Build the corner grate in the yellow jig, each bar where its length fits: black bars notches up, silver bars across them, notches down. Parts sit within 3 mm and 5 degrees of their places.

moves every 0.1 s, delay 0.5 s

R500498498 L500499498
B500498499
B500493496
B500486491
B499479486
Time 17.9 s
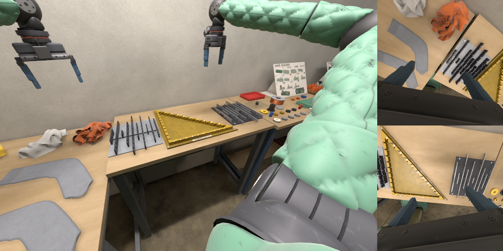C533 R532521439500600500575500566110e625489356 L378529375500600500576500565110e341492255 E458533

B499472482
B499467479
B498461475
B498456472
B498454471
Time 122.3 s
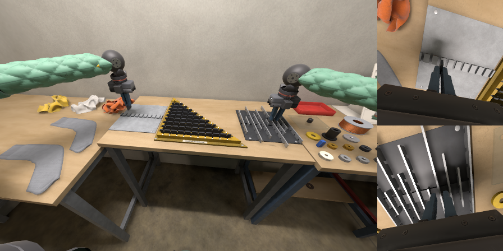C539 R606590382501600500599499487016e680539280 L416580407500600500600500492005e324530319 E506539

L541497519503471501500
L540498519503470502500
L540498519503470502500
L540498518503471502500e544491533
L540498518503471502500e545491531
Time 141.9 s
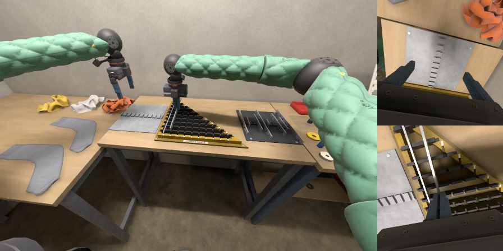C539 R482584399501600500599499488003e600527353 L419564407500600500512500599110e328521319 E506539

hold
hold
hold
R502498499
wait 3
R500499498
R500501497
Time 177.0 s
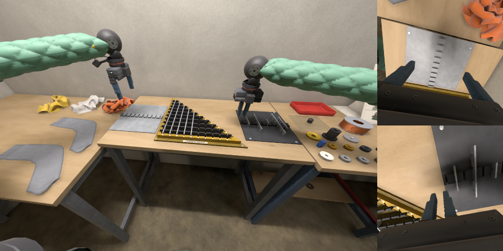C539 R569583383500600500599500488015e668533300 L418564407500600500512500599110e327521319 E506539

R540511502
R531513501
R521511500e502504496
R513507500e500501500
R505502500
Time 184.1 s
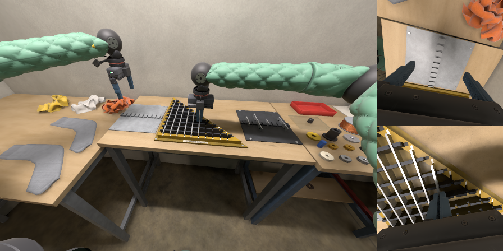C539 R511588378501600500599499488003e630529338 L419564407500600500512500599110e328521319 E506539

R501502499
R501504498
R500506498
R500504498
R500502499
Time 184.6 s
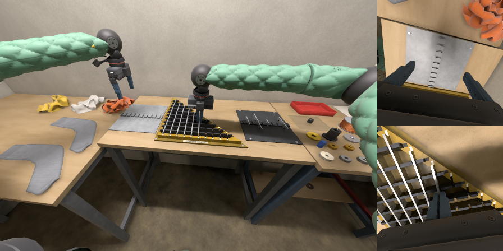C539 R511589379501600500599499488003e630529338 L419564407500600500512500599110e328521319 E506539

hold
hold
hold
R501500499500500501512
R501499499
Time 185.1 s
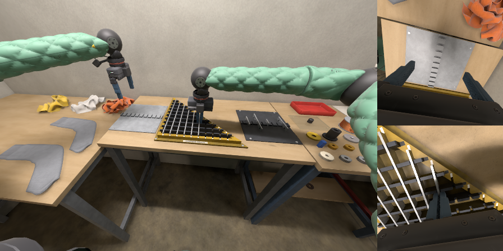C539 R511591379501600500599499488003e630531339 L419564407500600500512500599110e328521319 E506539

R501498499
R500496499
R501490499
R503485498
R510480499e503490496
R520479501e511492491
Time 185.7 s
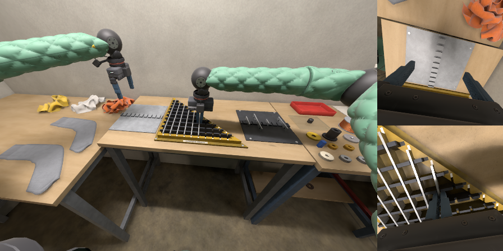C539 R511592379500600500599500488015e630531339 L419564407500600500512500599110e328521319 E506539

R537484502e525498482
R550494503e533505476
R560498504
R564498504
R563498503
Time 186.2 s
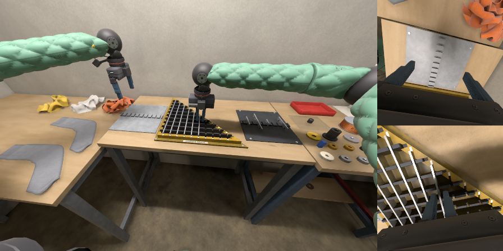C539 R513585379500600500599500488015e634527335 L419564407500600500512500599110e328521319 E506539

R562499504e534508466
R563500504e531504465
R563499504
R560502504
R555507504
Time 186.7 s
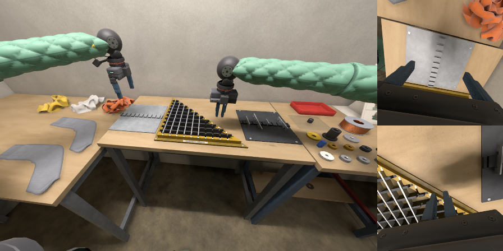C539 R538583381500600500599500488015e650529322 L419564407500600500512500599110e328521319 E506539

R546512503
R536514502e511508484
R522511501501500499500
R514507500
R506503499
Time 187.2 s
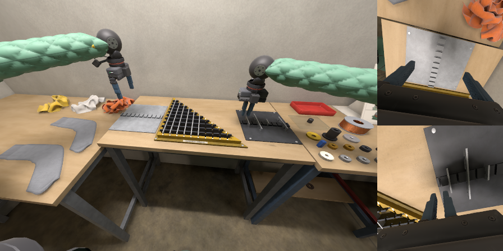C539 R573584383499600500599501488015e670534298 L418564407500600500512500599110e327521320 E506539

hold
hold
hold
hold
R499499499
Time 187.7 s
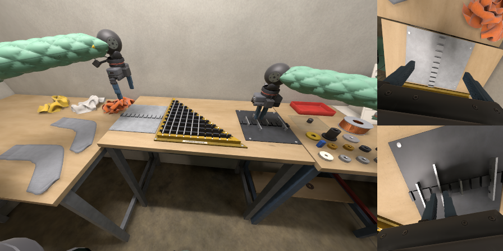C539 R588590384500600501599500488015e674537291 L418564407500600500512500599110e327522320 E506539

hold
hold
R500498499
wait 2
R500503500
R500507500
R500510499
R500509499
R501506499
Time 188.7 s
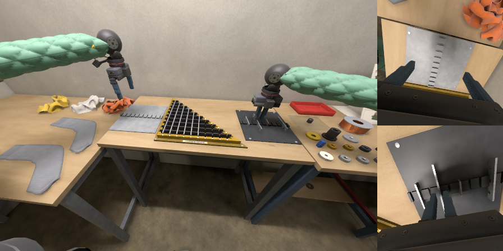C539 R587590384500600501599500488015e674537291 L418564407500600500512500599110e327521320 E506539

R501502499500500500485
R500500499
hold
hold
R501498499
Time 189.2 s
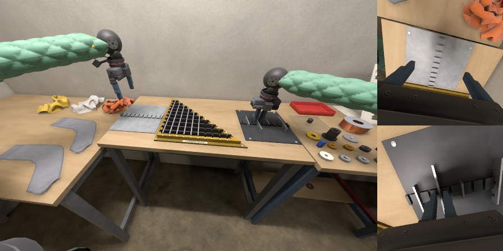C539 R587594384500600501599500488015e674539292 L418564407500600500512500599110e327521320 E506539

R501493499
R500485499
R498475499
R495468498
R484472495e491489513
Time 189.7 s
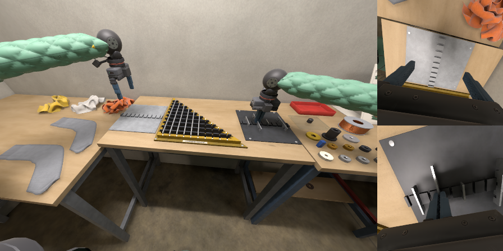C539 R587595384500600500599500488003e674539292 L418564407500600500512500599110e327521320 E506539

R471480493e487488519
R456490490e482492527
R445496487e476494534
R441498486e473495537
R438498486e470495539
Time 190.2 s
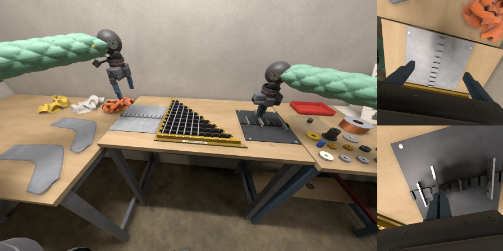C539 R586585384500600500599500488003e673535293 L418564407500600500512500599110e327521320 E506539

R440498486e467495539
R439499485e463495540
R441498486e463496538
R445499486e463496535
R454500488
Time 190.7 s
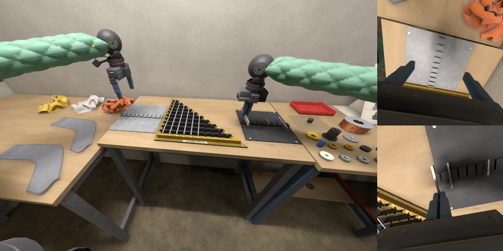C539 R560581379501600500599499488003e662530309 L418564407500600500512500599110e327521319 E506539

R463501490
R474504493
R482507495
R491508497
R497505498
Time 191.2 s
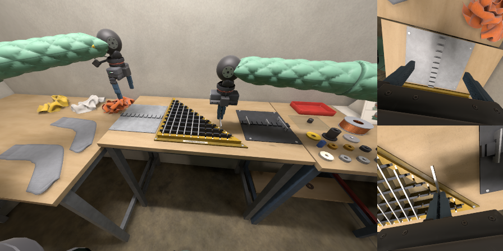C539 R528581372501600500599499488003e644526327 L418564407500600500512500599110e328521319 E506539

hold
hold
R501499499
hold
hold
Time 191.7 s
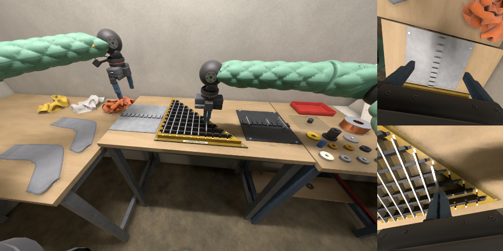C539 R518585370501600500599499488003e638527332 L419564407500600500512500599110e328521319 E506539

hold
hold
R502498499
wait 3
R500500499
R500502498
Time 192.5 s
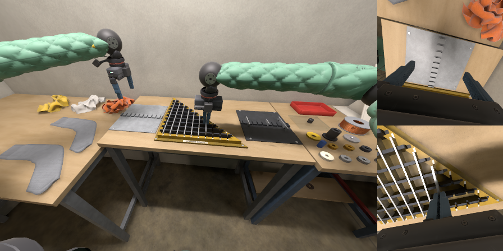C539 R517585370500600500599500488003e638527333 L419564407500600500512500599110e328521319 E506539

R501504498
R501504498
R501504499
R501504499
R501504499
R501503500
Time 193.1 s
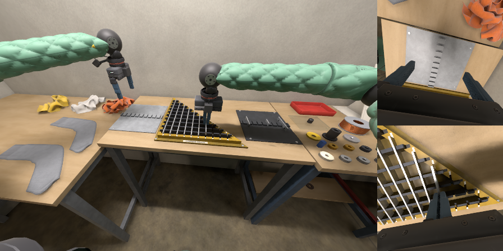C539 R518586370501600500599500488003e638528332 L419564407500600500512500599110e328521319 E506539

hold
R500500500
R500500500e498500502
R501501500
R501502498
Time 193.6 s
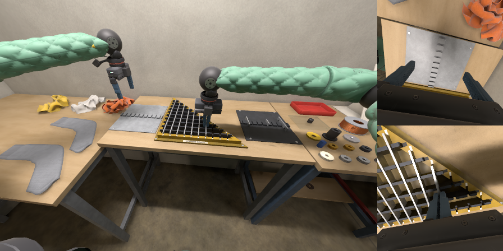C539 R518589370500600500599500488003e638530333 L419564407500600500512500599110e328521319 E506539

R501504498
R501504499
R501503499
hold
hold
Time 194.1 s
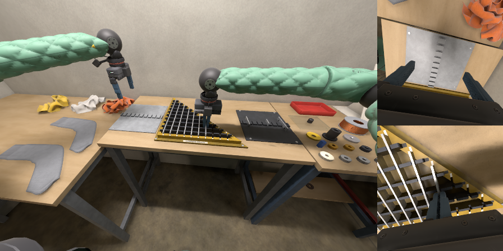C539 R518591370500600500599500488003e638529333 L419564407500600500512500599110e328521319 E506539

R501501499499500500512
R501500499
R501499499
R500496499
R500490498
R502485498
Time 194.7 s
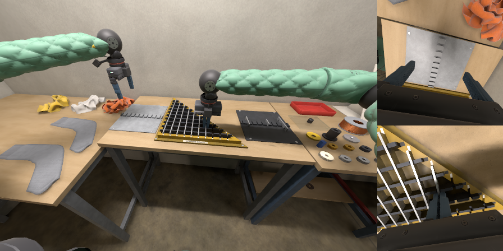C539 R518592370500600500599500488003e638530333 L419564407500600500512500599110e328521320 E506539

R509480500
R519478502
R534484504
R548493506e531503474
R558498508e536506468
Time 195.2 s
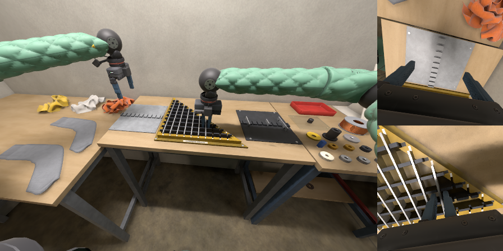C539 R518590370500600499599500488015e638530333 L419564407500600500512500599110e328521319 E506539

R561498509e536509466
R562498509e534510465
R563499509e532509464
R561499508e528509466
R562499508e526509466
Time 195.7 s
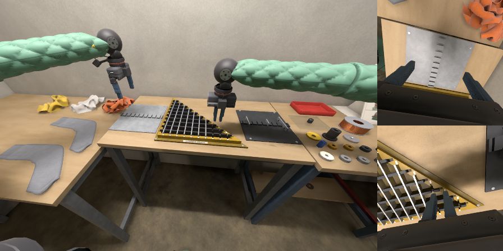C539 R537583373500600499599500488015e652528320 L419564407500600500512500599110e328521320 E506539

R563499509e523508467
R563499509
R563499509501500500500
R560500508
R559503508e512506477
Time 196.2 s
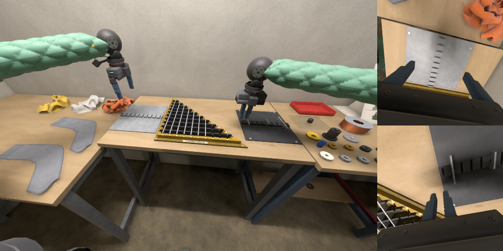C539 R567583377500600499599500488015e666531303 L418564407500600500512500599110e327522319 E506539

R552506507
R543510506
R534514504
R522512503
R513507501
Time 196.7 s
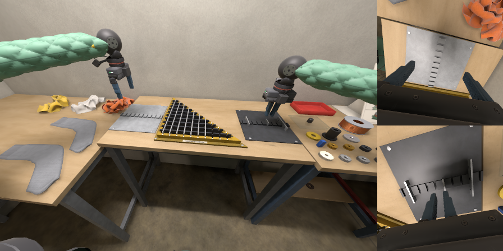C539 R602583382499600500599501488015e679536281 L418564407500600500512500599110e327521320 E506539

R506503500
hold
hold
R499498499
hold
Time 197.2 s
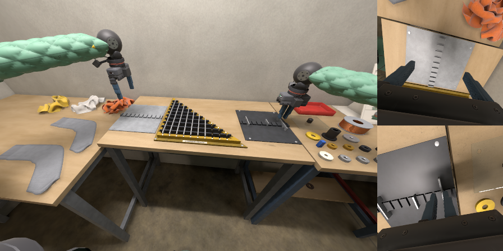C539 R618590385500600500599500488015e682540274 L418564407500600500512500599110e327521320 E506539

R498498499
hold
R498498499
hold
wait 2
R500503499
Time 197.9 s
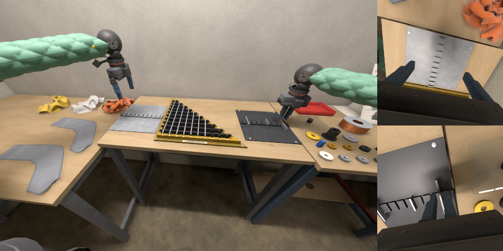C539 R619590385500600500599500488015e682540274 L418564407500600500512500599110e327521320 E506539

R501507498
R501509498
R500508499
R499506499
R499503499500500499485
Re497498507
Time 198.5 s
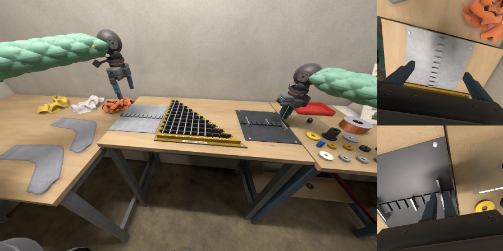C539 R618591385500600500599500488015e682541274 L418564407500600500512500599110e327522320 E506539

hold
hold
R500497499
R500492499
R500486499
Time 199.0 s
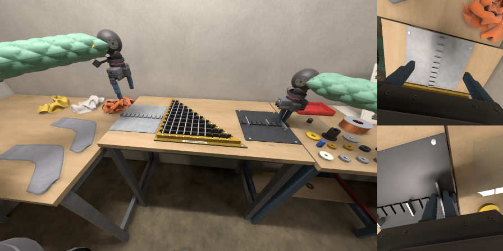C539 R619595384501600500599499488014e682541274 L418564407500600500512500599110e327522320 E506539

R498476499
R495470498
R485472497
R472479494e492491517
R458489492e489491523
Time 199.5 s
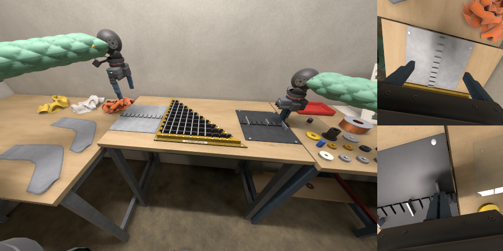C539 R619594384501600500599499488003e682541274 L418564407500600500512500599110e327521320 E506539

R447495490e488493526
R440498489e484494532
R440498489
R439498488
R440499488e478495537
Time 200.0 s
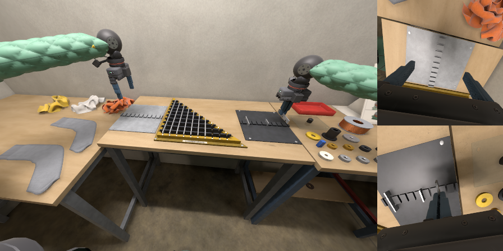C539 R610581383501600500599499488003e680536279 L418564407500600500512500599110e327521320 E506539

R440499488e475495539
R440498488e473493539
R441499489e470494540
R440498489500500501500e467495541
R442499489e466495539
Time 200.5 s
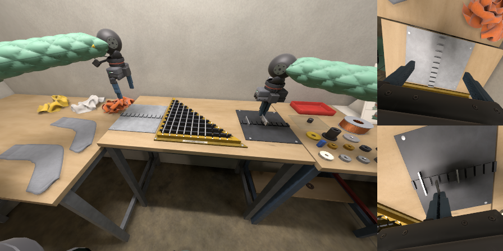C539 R582581379501600500599499488003e673533291 L418564407500600500512500599110e327521320 E506539

R446499489
R455499490
R465501492
R474505494
R483508496
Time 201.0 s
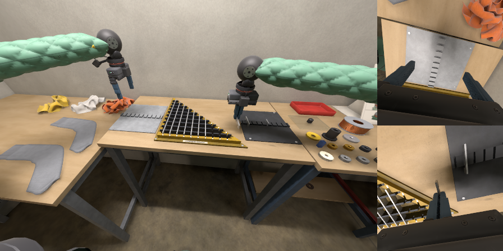C539 R550581373501600500599499488003e660529311 L418564407500600500512500599110e327521319 E506539

R492507497
R497505498
hold
hold
hold
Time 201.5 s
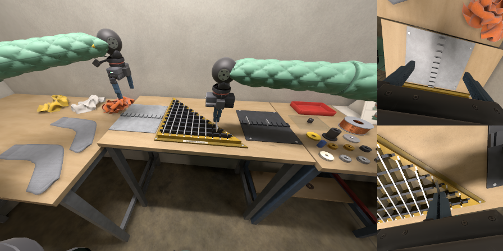C539 R527583370501600500599499488003e645527327 L419564407500600500512500599110e328521319 E506539

hold
hold
R503499499
hold
hold
hold
